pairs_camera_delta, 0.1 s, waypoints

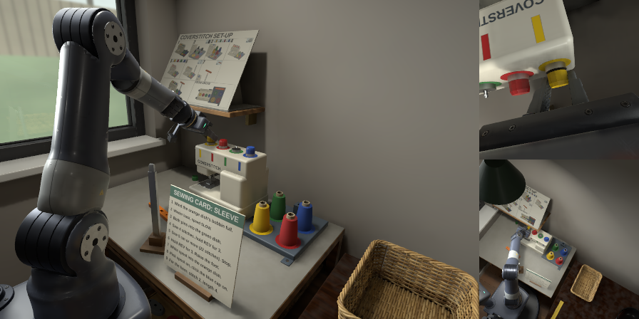R -107 -85 996, 48 38 79, -77 -24 59, 29. Base. Camera 520, 4 -94 -33

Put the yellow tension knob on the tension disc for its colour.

position x=+0 y=+0 z=+0 rotation rx=-0.3 ry=+16.5 rz=+6.2 grip=-7 | base forward=+0 left=+0 turn_left=+0.0
